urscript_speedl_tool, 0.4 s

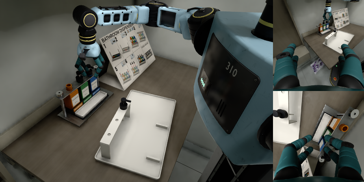R -166 431 652, -1 100 1, -100 -1 5, 30, tips 19 -23 131, 19 23 131, -19 23 131, -19 -23 131. L 9 329 38, -43 37 82, 90 8 43, 112, tips 19 66 131, 19 -66 131, -19 -66 131, -19 66 131. Base. Camera 1506, 3 63 78, 100 -5 0

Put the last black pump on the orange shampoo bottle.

speedl(in_tool([0.096, -0.127, 0.008, 0.00, 0.01, -1.35]), a=5) # right
rq_move(187) # right
set_thumb([0.000, 0.000, 0.000]) # right
set_index([0.000, 0.000, 0.000]) # right
set_middle([0.000, 0.000, 0.000]) # right
set_ring([0.000, 0.000, 0.000]) # right
speedl(in_tool([0.000, 0.000, 0.000, 0.00, 0.00, 0.00]), a=5) # left
rq_move(0) # left
set_thumb([0.000, 0.000, 0.000]) # left
set_index([0.000, 0.000, 0.000]) # left
set_middle([0.000, 0.000, 0.000]) # left
set_ring([0.000, 0.000, 0.000]) # left
set_base([0.000, 0.000, 0.000])
